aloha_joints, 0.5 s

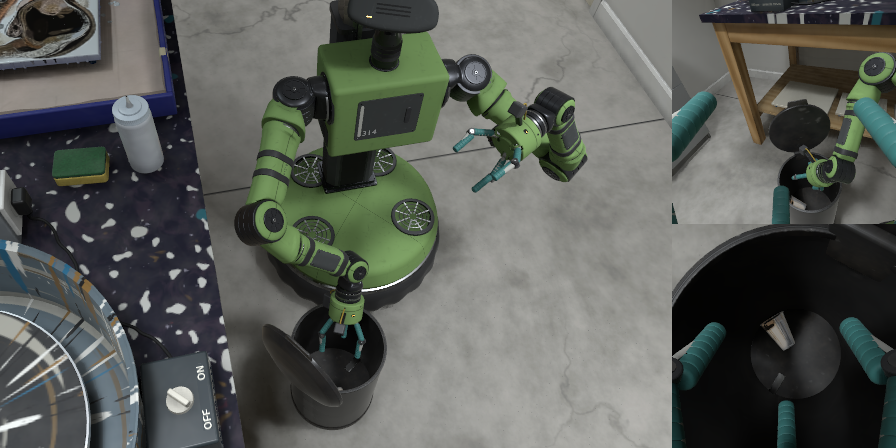R joints 82 29 -131 103 -148 65 100, 503 -184 359, 52 -19 -83, 2 -97 24, 89. L joints 59 40 -10 131 -89 71 34, 415 68 900, 43 -88 -18, -81 -47 36, 102. Torso joints 338. Camera 1041 -416 1825, -51 18 -84, 24 97 6
[1.024, 0.704, -0.171, 2.291, -1.559, 1.245, 0.592, 1.00, 1.431, 0.507, -2.281, 1.803, -2.581, 1.128, 1.751, 0.88, 0.338]

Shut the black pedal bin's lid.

[1.024, 0.704, -0.170, 2.292, -1.559, 1.245, 0.592, 1.00, 1.493, 0.515, -2.250, 1.851, -2.488, 1.194, 1.728, 0.88, 0.338]
